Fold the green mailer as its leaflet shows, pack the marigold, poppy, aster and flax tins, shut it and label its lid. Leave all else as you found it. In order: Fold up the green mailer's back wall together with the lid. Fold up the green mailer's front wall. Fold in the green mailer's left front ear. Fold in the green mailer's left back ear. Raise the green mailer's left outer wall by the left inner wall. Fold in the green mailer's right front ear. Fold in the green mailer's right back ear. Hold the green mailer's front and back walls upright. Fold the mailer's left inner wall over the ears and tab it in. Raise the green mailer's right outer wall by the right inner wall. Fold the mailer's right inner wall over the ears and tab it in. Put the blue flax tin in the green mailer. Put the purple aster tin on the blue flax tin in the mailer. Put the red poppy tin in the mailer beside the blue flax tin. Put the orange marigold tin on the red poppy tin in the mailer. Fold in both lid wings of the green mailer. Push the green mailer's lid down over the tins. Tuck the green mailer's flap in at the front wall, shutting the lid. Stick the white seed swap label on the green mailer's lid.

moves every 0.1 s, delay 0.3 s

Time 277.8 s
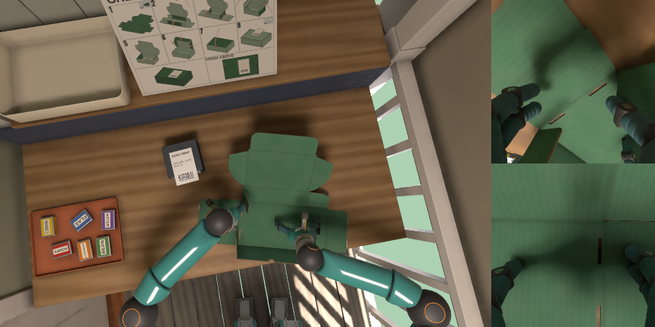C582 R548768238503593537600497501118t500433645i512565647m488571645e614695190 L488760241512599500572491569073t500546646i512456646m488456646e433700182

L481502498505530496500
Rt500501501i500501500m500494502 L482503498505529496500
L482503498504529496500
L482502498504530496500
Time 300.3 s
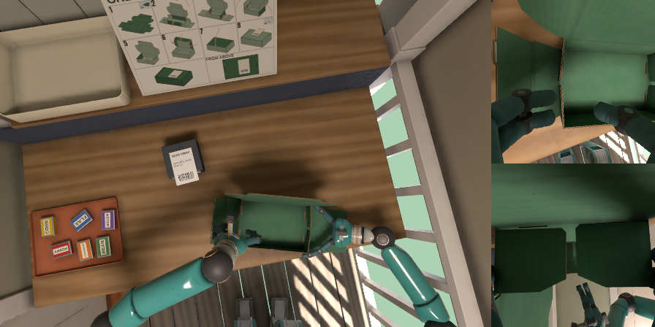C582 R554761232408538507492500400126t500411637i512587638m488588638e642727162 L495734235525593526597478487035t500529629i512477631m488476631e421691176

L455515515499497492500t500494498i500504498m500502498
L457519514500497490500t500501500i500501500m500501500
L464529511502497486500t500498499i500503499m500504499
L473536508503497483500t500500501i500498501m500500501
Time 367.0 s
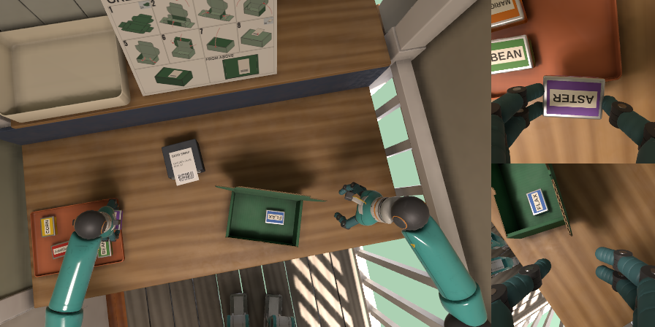C582 R573720253472596508536503593049t500467646i512532647m488533647e626677184 L404754240486599502511500599060t500539645i512463646m488461647e397694166

L561489501500522500500
L560489500500522500500
L560489500500522499500i500506500m500515498
L560490500499522500500
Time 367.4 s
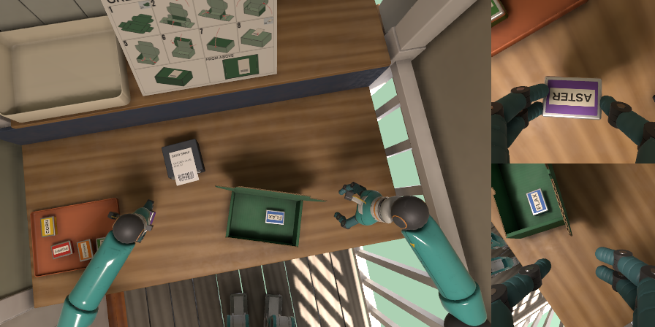C582 R573720253472596508536503593049t500467646i512532647m488533647e626677184 L431749241487599506543500590058t500538645i512465646m488460647e402694172

L561491500499522500500
L561493500500521499500
L561494499500521499500
L561496498500522500500
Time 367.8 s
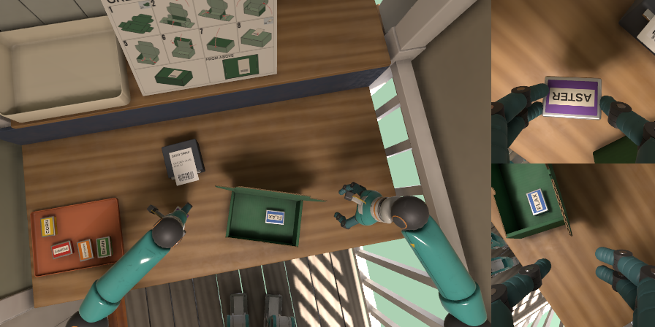C582 R573720253472596508536503593049t500467646i512532647m488533647e626677184 L461744241490599510574500568058t500537645i512466647m488460647e412696181

L561497498500522500500
L560498498500522500500
L561499498500522500500
L561499498500522499500
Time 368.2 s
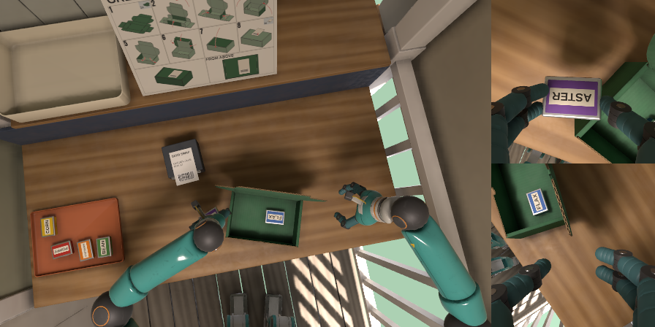C582 R573720253472596508536503593049t500467646i512532647m488533647e626677184 L488743240494599513592500540058t500537645i512466647m488460647e427696191

L561499498500521499500
L560501498500521500500
L557506498500521500500
L541525498500515500500
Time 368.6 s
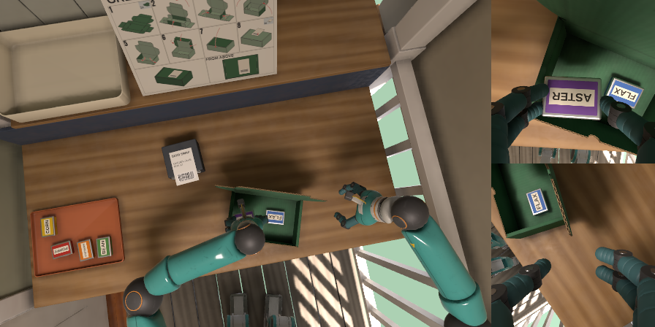C582 R573720253472596508536503593049t500467646i512532647m488533647e626677184 L515742240499599514600500508058t500537645i512466647m488460647e447696198

L523543499501508499500
L508542499500503499500
L501529500
L500514500
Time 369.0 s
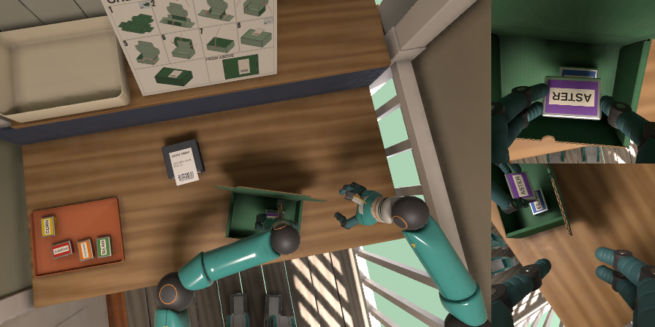C582 R573720253472596508536503593049t500467646i512532647m488533647e626677184 L530753239501599514599500489058t500537645i512466647m488460647e462700199

L499509500500500500500
hold
hold
L499505501t500489499i500505501m500511499
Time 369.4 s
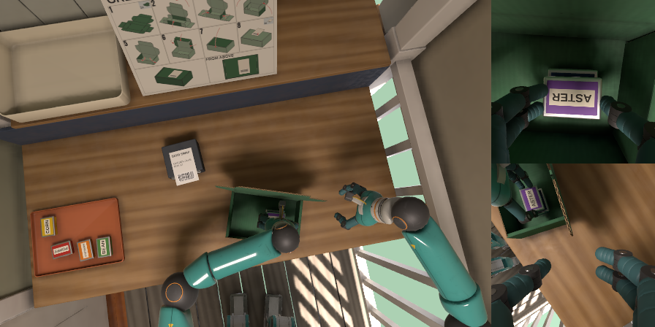C582 R573719252472596508536503593049t500467646i512532647m488533647e626676184 L530759239501599515599501488058t500538645i512465645m488460647e462703198

L499503501t500496500i500502500m500504500
L499501501t500501500i500499500m500499500
L498499501t500502500i500498500m500498500
Lt500503500i500496501m500497500
L499494500t500505500i500494501m500496500
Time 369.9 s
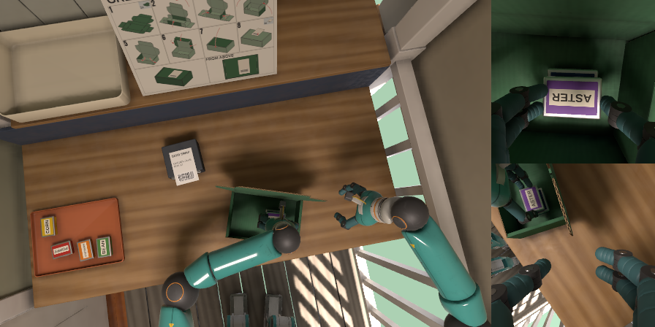C582 R573720252472596508536503593049t500467646i512532647m488533647e626677184 L531759239501599515599501488059t500538645i512465645m488459647e463703198

L496473500500499500500t500506500i500493501m500496500
L489453500500497500500i500494500m500498500
L469462501500490500500i500496500
L448482502500484500500
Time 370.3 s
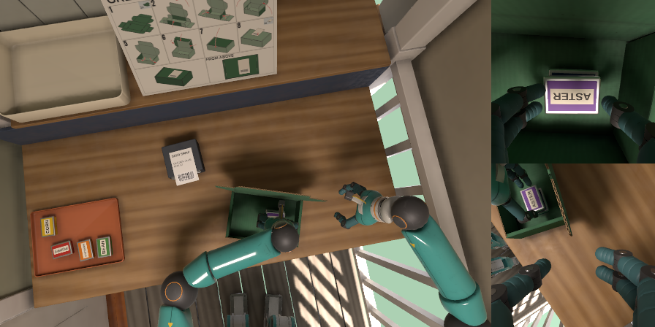C582 R573720253472596508536503593049t500467646i512532647m488533647e626677184 L530757239502599514599500488067t500542645i512460646m488456647e461700199

L438495503500481500500
L436499503500480500500e451505488
L436501502499480500500
L437501502499480500500
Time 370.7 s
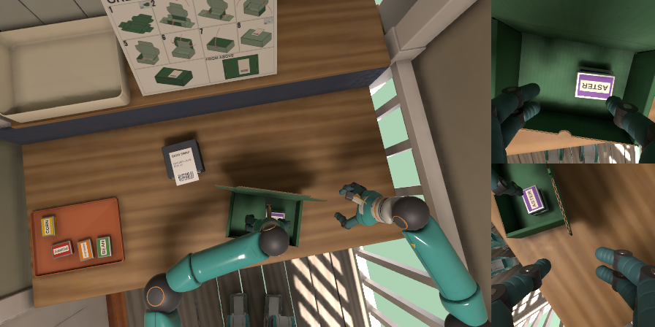C582 R573720253472596508536503593049t500467646i512532647m488533647e626677184 L510743240499599515600500509074t500546645i512455646m488455647e445696197

L437500502500480500500
L437501501500481500500
L437502498500481500500
L437503496500480500500
